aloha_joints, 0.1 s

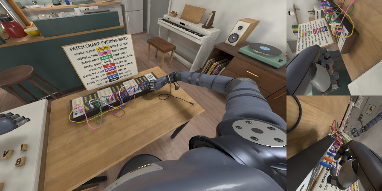R joints 58 62 -81 77 -19 53 -3, 583 -267 94, 77 51 -38, -57 82 -6, 11, tips 17 28 106, 18 65 108, 6 44 74, -10 41 65, -22 39 59. L joints 2 102 -27 105 -18 24 42, 507 438 176, 70 12 -71, -18 98 -1, 11, tips 17 -28 106, 17 -65 108, 6 -44 74, -10 -40 66, -22 -40 60. Torso joints 660. Base. Camera 120 -29 605, 58 -24 -78, -38 -93 0
[0.037, 1.781, -0.469, 1.831, -0.317, 0.416, 0.734, 0.12, 0.017, -0.028, 0.106, 0.017, -0.065, 0.108, 0.006, -0.044, 0.074, -0.010, -0.040, 0.066, -0.022, -0.040, 0.060, 1.007, 1.082, -1.419, 1.344, -0.326, 0.925, -0.052, 0.11, 0.017, 0.028, 0.106, 0.018, 0.065, 0.108, 0.006, 0.044, 0.074, -0.010, 0.041, 0.065, -0.022, 0.039, 0.059, 0.660, 0.000, 0.000, 0.000]

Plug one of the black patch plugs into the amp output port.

[0.032, 1.779, -0.465, 1.829, -0.320, 0.416, 0.736, 0.12, 0.018, -0.028, 0.107, 0.017, -0.065, 0.108, 0.006, -0.044, 0.074, -0.010, -0.040, 0.066, -0.022, -0.040, 0.060, 1.090, 1.124, -1.464, 1.375, -0.491, 0.972, -0.049, 0.12, 0.017, 0.028, 0.106, 0.018, 0.065, 0.108, 0.006, 0.044, 0.074, -0.010, 0.040, 0.066, -0.021, 0.039, 0.059, 0.660, 0.000, 0.000, 0.000]
